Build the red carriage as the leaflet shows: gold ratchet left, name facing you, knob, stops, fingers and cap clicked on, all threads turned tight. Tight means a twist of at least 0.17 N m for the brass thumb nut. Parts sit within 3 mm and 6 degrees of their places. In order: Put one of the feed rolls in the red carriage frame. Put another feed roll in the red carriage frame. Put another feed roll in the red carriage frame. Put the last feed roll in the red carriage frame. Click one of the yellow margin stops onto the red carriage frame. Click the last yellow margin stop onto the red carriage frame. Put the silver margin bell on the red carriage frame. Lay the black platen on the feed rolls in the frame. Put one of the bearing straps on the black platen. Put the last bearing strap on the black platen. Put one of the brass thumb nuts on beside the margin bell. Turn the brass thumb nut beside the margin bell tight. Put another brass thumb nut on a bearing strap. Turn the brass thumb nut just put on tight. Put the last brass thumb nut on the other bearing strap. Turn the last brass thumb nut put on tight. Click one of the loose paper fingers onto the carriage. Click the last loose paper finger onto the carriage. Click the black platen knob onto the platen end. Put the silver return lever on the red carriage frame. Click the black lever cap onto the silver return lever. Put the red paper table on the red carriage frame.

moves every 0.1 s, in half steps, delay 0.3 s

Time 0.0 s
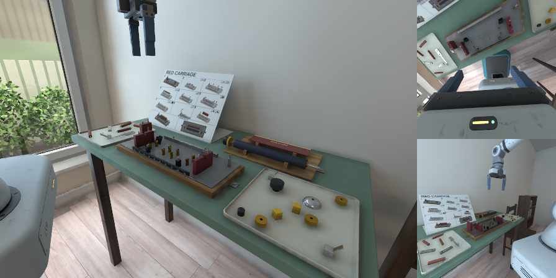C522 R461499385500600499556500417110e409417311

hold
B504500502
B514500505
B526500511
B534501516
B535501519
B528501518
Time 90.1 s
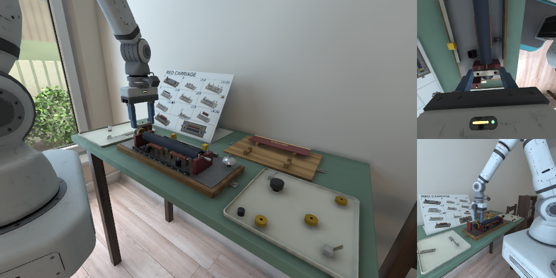C522 R447554413500600500441500419060e431424354

R500504500
R502510501
R502514501
R500514500
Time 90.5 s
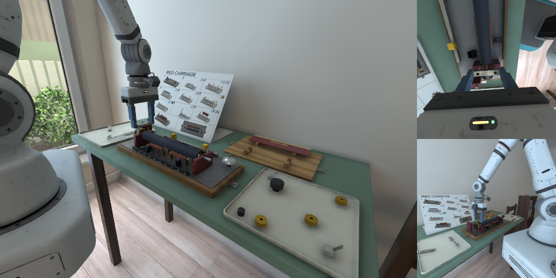C522 R447554413500600500441500419060e431425354

hold
R500504500
hold
hold
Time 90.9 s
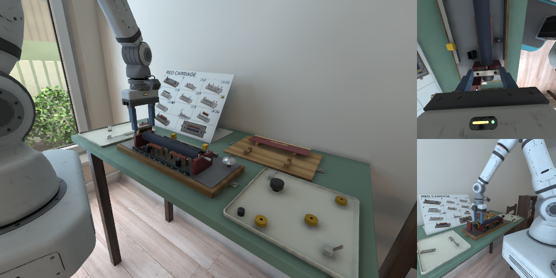C522 R448557413500600500441500419060e432425356

hold
R500504500
R500510500
R499514502
R499512502
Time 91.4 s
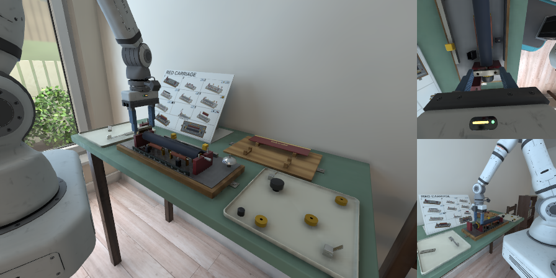C522 R448558413500600500441500419060e432426356

R499512502
R500510500
hold
hold
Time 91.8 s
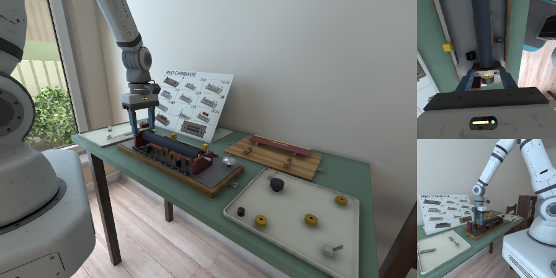C522 R447560413500600500441499419060e432427359

hold
R500500500500500500511
hold
hold
hold
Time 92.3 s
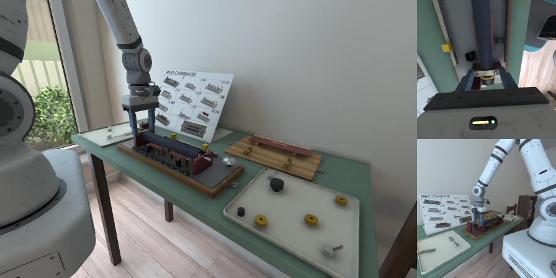C522 R447561413500600500441500419060e433427359

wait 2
R500482500500496500500
R497464500500490500496
R490448507500472500500
R481448515500454500490
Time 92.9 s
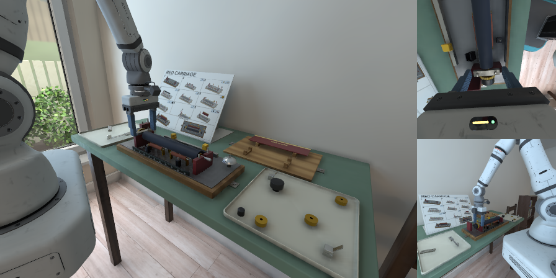C522 R447561413500600500441499419071e432427358

R466458527500442500500
R456470534500440500494
R451484538500440500500
R450494539500440500494
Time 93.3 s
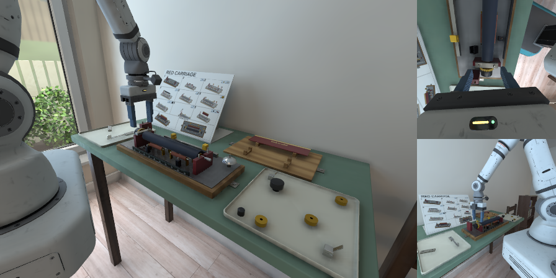C522 R445551415500600500461500408061e429424353

R448500541499440502500
R447500543499442502494
R448500541500442500500
R448500541502442501494
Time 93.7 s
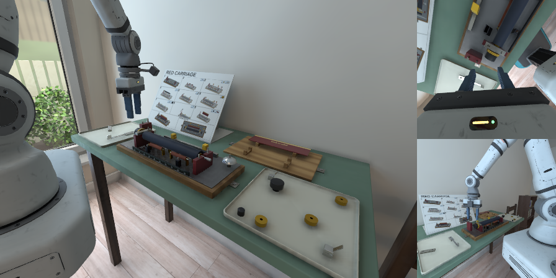C522 R435548423500600500502500400048e426425356

R448500541500440500500
R448500541500442500494
R448502541500442500500
R448502541500442503497
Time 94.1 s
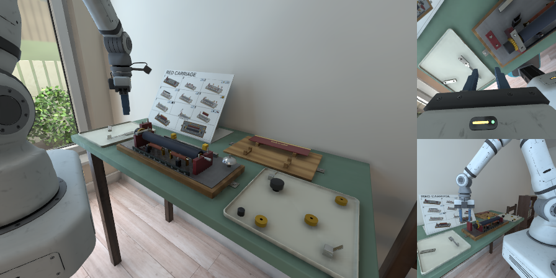C522 R425548431500600499542499409036e422428362

R448506541499440502500
R448510541500440500500
R450514539500440500500
R451518538502442501500
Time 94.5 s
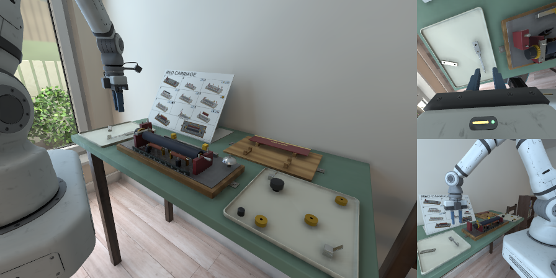C522 R414549440500600499575499434027e418431369

R454524537502442501500
R455532536500442500500
R460540532500440500500
R465546529500440500500
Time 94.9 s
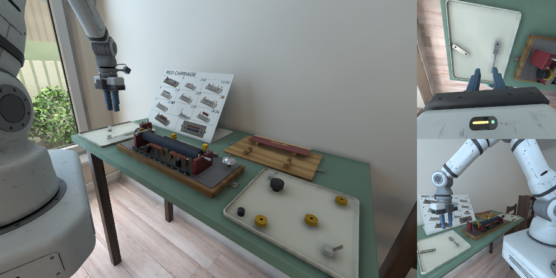C522 R404552448500600499595500470027e413436376

R473552522500440500500
R481556515500442500500
R488554509502450501500
R495544504502458501500
